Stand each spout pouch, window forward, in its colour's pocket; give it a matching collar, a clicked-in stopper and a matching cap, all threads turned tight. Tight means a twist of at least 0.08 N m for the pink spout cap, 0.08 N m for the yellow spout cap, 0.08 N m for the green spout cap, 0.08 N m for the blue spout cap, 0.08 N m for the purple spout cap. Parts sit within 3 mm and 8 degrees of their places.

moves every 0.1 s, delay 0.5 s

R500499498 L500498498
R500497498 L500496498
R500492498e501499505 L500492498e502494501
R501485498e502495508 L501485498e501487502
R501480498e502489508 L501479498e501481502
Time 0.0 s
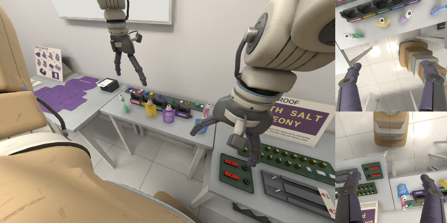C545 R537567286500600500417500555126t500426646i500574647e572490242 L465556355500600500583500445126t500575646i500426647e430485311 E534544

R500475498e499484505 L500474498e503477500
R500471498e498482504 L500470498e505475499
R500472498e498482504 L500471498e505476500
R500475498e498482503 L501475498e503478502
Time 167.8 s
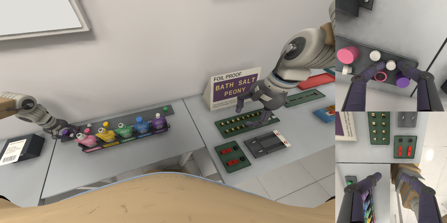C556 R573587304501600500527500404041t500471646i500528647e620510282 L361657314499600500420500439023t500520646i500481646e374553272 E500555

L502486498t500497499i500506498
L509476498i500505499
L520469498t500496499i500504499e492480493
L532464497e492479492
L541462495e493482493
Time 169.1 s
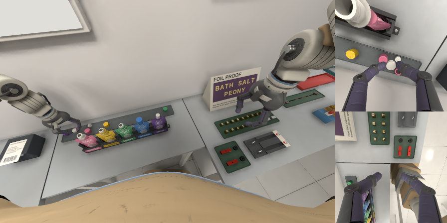C556 R573588305501600500527500404041t500471646i500528647e619510283 L382635313499600501420500439017t500517646i500483647e369541267 E500555

L540481496e520481521
L530490496e516491516
L519495497
L509497498
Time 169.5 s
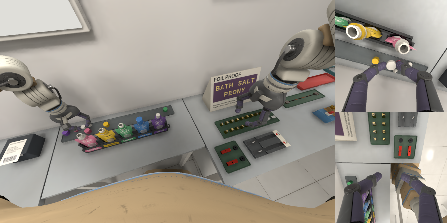C556 R573588304501600500527500404041t500471646i500528647e619510282 L402623311499600501420500439017t500517646i500483647e373533272 E500555

hold
L500499499
hold
hold
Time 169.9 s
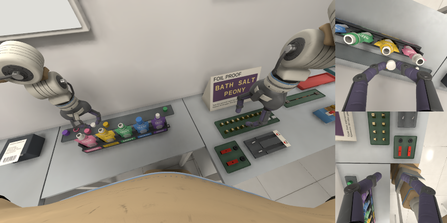C556 R573588304501600500527500404041t500471646i500528647e619510282 L419615310499600501421499439017t500517646i500483647e381524281 E500555

hold
L500499499
hold
hold
L503502496
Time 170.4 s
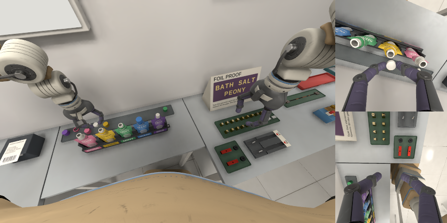C556 R573587304501600500527500404041t500471646i500528647e619510282 L420614310499600500421500439017t500517646i500483647e381524281 E500555

L505504493
L505506492
L504507494
L502508496
L501509498
L500509499
L500509499
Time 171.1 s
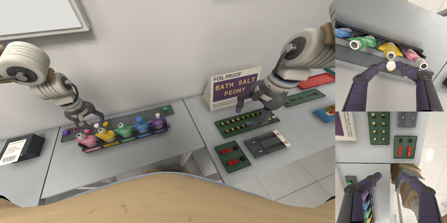C556 R573587304501600500527500404041t500471646i500528647e619510282 L421616309499600500421500439017t500517646i500483647e381525282 E500555

hold
L500501499
hold
hold
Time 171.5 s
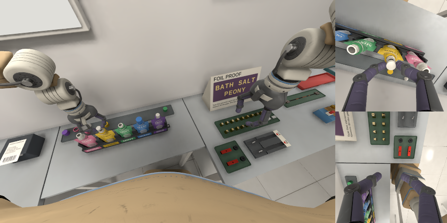C556 R573587304501600500527500404041t500471646i500528647e619510282 L422619308499600500421499439017t500517646i500483647e382527283 E500555

Lt500499500i500502500
Lt500501500i500501500
L500499498500500499500t500502500i500498500
L500498498t500503500i500497500
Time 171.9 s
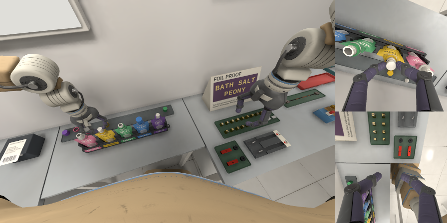C556 R573587304501600500527500404041t500471646i500528647e619510282 L422622308499600500420500439017t500517646i500483646e382528283 E500555

L500493499
L500489499
L500488499i500499500
L500490499
L501494499t500501500
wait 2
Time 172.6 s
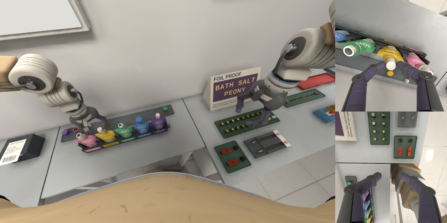C556 R573587304501600500527500404041t500471646i500528647e619510282 L422621307500600500420500439022t500520646i500481647e381528283 E500555

hold
Lt500495500i500505500
L500498498
Lt500495500i500505500
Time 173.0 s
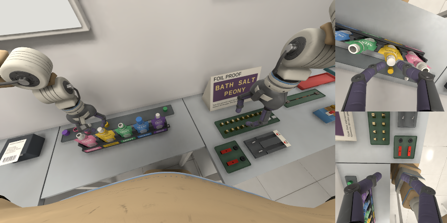C556 R573587304501600500527500404041t500471646i500528647e619510282 L422618308500600500420500439024t500520646i500480647e381526282 E500555

Lt500495500i500505500
L500499499t500495500i500505500
L500500499t500495500i500505500
L500501499t500495500i500506500
L500502499t500495500i500506500
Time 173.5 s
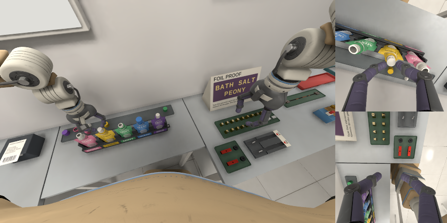C556 R573587304501600500527500404041t500471646i500528647e619510282 L422618307500600500420500439017t500517646i500484647e381526282 E500555

L500504499t500495500i500505500
L500507498t500499499i500502499
L499509498t500483491i500525486
L499512498t500468478i500543467
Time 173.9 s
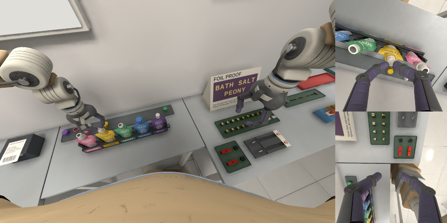C556 R573587304501600500527500404041t500471646i500528647e619510282 L422618307500600500420500439006t500511646i500489647e381526282 E500555

L498512498t500458467i500552449
L501510499t500463470i500546454
L501508500t500464472i500546456
L502505500t500506503i500498504
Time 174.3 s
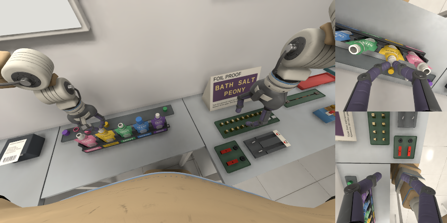C556 R572588305500600500527500404041t500471646i500528647e619510283 L422619308500600501420501439003t500511647i500491646e381527282 E500555

L502502500
L501501499
L500501498t500494498i500507497
L499502497500499500500t500476487i500529480
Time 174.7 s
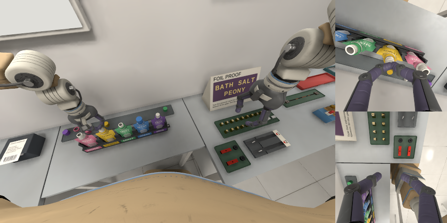C556 R572588305501600500527500404041t500471646i500528647e619510283 L422620308499600500420500439000t500506643i500497643e381528283 E500555

Lt500464474i500543459
Lt500462470i500546453
L500500499t500464471i500545454
L497494504500502500500t500475482i500534471
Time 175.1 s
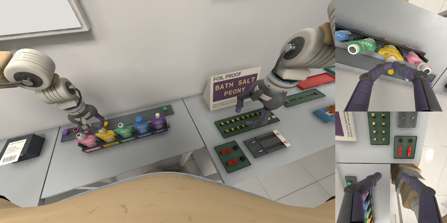C556 R572588305501600500527500404041t500471646i500528647e619510283 L422619308500600500420500439000t500510645i500497644e381527283 E500555

L490490510500505500500t500500497i500503495
L474498516501509500500t500519502i500477503e493497492
L458511519501514500500t500520503i500474504
L448522518501517501500
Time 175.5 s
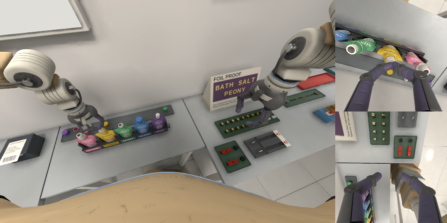C556 R573587305501600500527500404041t500471646i500528647e619510282 L422619308500600500421500439000t500507644i500498643e381527283 E500555

L444527516501519501500t500508501
L443530514502519501500
L442532512502519502500
Re499500501 L443533511502519502500e497522497
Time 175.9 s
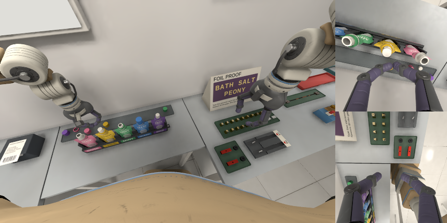C556 R573588304501600500527500404041t500471646i500528647e619510282 L412620314500600500414500449019t500521645i500485645e378527279 E500555

L445532510502519501500e501524501
L448530508502518501500e504524504
L453527507502516501500e508525507
L464522505502513501500
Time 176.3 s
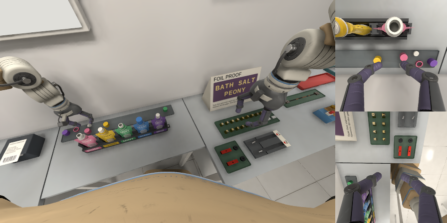C556 R573588304501600500527500404041t500471646i500528647e619510282 L392630319500600501405500470039t500528646i500473647e375532276 E500555

L475516503502509501500
L488508501
L496502499501502501500
hold
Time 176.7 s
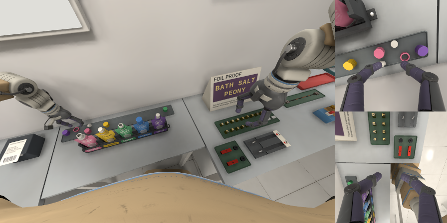C556 R573588304501600500527500404041t500471646i500528647e620510282 L370644323499600502400499495039t500528646i500473647e375541276 E500555

hold
hold
hold
L502497499
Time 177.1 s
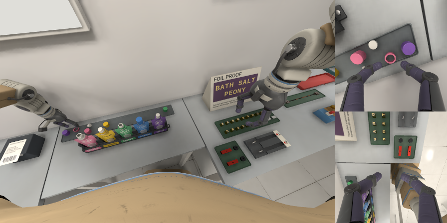C556 R573588304501600500527500404041t500471646i500528647e620510282 L361650325499600504400499506039t500529646i500473647e378547278 E500555

hold
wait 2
L502503498
L502509498
L502514499
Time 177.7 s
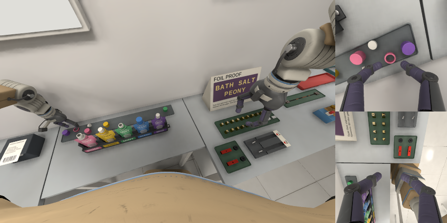C556 R573588304501600500527500404041t500471646i500528647e620510282 L361650325499600504400499507039t500529646i500473647e378547278 E500555

L501515499
L501513499
L501509499
L501505499
L501502498
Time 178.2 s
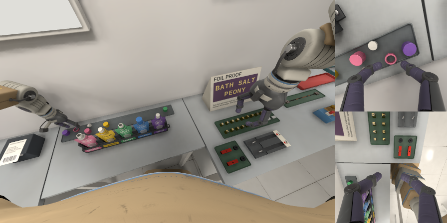C556 R573588304501600500527500404041t500471646i500528647e619510282 L361651325499600504400499507039t500529646i500473647e378549279 E500555

L501501499
Li500498501
hold
hold
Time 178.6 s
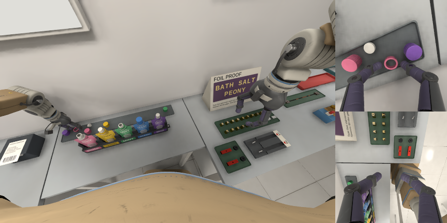C556 R573588304501600500527500404041t500471646i500528647e620510282 L361657325499600504400499507039t500529646i500473647e381553280 E500555

Lt500495500i500504501
hold
Lt500495500
L500501498t500495500i500504500
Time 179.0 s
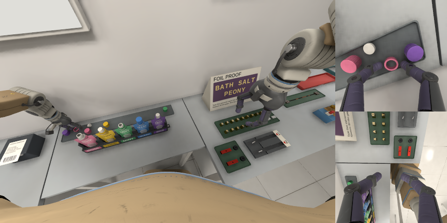C556 R573588305501600500527500404041t500471646i500528647e619510282 L361658325499600504400499507039t500528646i500473646e381554281 E500555

Lt500495500i500505500
Lt500495500
Lt500495500
Lt500498499i500503499
L501497498
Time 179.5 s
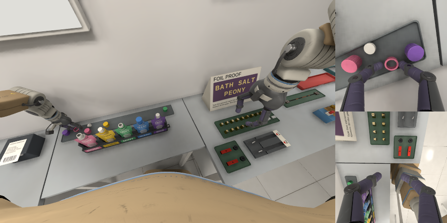C556 R573588305501600500527500404041t500471646i500528647e619510283 L361658325499600504400499507032t500524646i500475646e381554281 E500555

L502490498
L508478497t500498499
L518468493
L528460489
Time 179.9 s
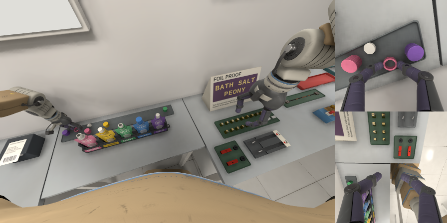C556 R573588305501600500527500404041t500471646i500528647e619510282 L361658325499600504400499507027t500520647i500476646e381554281 E500555

L534458486
L538457485499500500500
L540457484e492479489
L541458483e495481492
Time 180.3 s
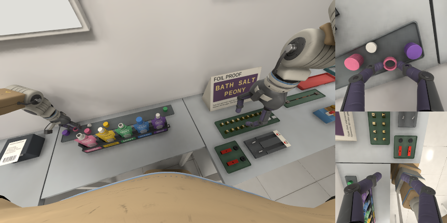C556 R573588304501600500527500404041t500471646i500528647e620509282 L363654324499600504400498507027t500520646i500476646e379550279 E500555

L541459480e496483493
L539462479e498487496
L536466477e500484498
L529475478e502484500
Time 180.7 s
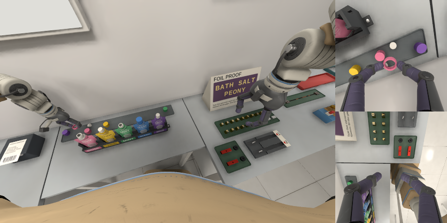C556 R573588304501600500527500404041t500471646i500528647e619510282 L377636319498600505400498507027t500520646i500476646e370538269 E500555

L521484479
L513491484
L506495491
hold
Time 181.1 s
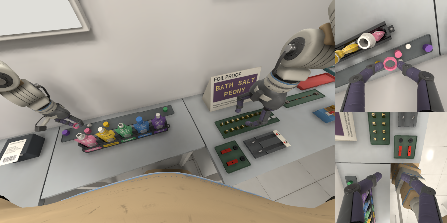C556 R573588304501600500527500404041t500471646i500528647e619510282 L391622313498600505400498507027t500520646i500476646e369533266 E500555

hold
hold
L500501493
L498504488
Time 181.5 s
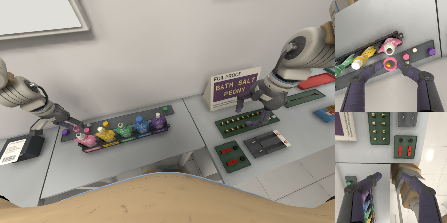C556 R573587305501600500527500404041t500471646i500528647e619509282 L400615306498600505400498507027t500520646i500476646e368529265 E500555

L498506488
L499507491
L500508495
L500510497
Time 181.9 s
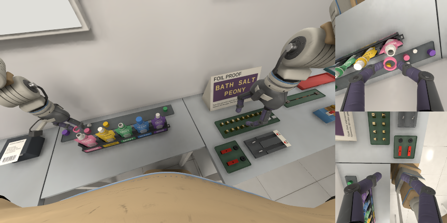C556 R573587305501600500527500404041t500471646i500528647e619509282 L400614305498600504400498507027t500520646i500476646e368529264 E500555

L500513499
L500516499
L501513499
L501508499
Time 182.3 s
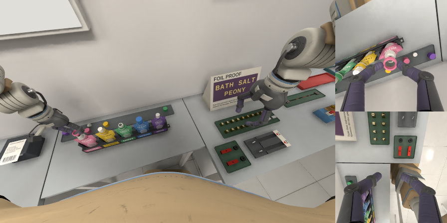C556 R573587305501600500527500404041t500471646i500528647e619509282 L399617301499600504400498507027t500520646i500476646e367530262 E500555

L501503499
hold
hold
L500499499500499500500t500498500
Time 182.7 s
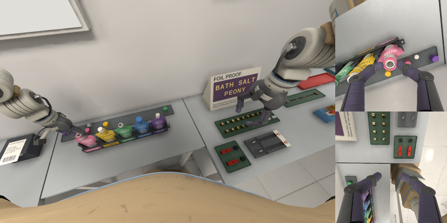C556 R573587305501600500527500404041t500471646i500528647e619509282 L399624301498600503400498507027t500520646i500476646e367533263 E500555

Lt500499500i500501500
Lt500501500i500499500
L501496499500501500500t500503500i500497500
L501486500500502500500t500504500i500496500
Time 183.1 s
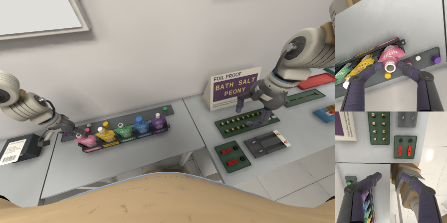C556 R573587305501600500527500404041t500471646i500528647e619509282 L399626301498600504400498507027t500520646i500476646e367534263 E500555

L498475502500505500500
L488471512500515500500t500505500i500499500
L476476522499526500500e502489502
L467501524499534500500e503495505
